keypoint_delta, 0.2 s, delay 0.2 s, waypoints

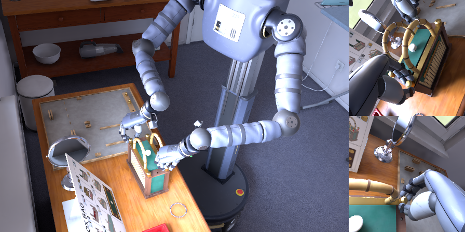R -80 1054 1024, 0 100 0, -100 0 1, 12, tips 15 32 124, 24 59 126, 6 58 125, -9 41 57, -22 42 51. L 69 1055 891, 1 100 0, 98 0 -20, 11, tips 15 -33 124, 25 -59 126, 6 -59 125, -10 -42 57, -22 -42 51. Base. Camera 1202, 6 67 74, 100 -9 0

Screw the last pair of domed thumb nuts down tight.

R500500501496499529505499471t500497500i500505500m500505500r500500500l500500500 L501500502503500526496500473t500504500i500495500m500496500r500501500l500500500 B500500500
